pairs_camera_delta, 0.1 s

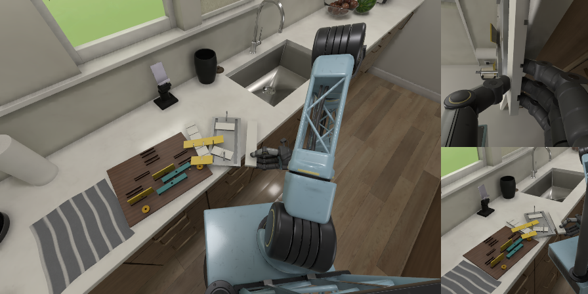R 166 47 875, -98 1 20, 17 56 81, 8, tips 0 -17 175, 30 15 177, 0 15 178, -30 15 177. Camera 1678, 0 -56 -83

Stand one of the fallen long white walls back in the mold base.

position x=+0 y=-2 z=-4 grip=-8 thumb thumb_x=+0 thumb_y=+26 thumb_z=-14 index index_x=+0 index_y=-13 index_z=-5 middle middle_x=+0 middle_y=-15 middle_z=-6 ring ring_x=+0 ring_y=-14 ring_z=-6
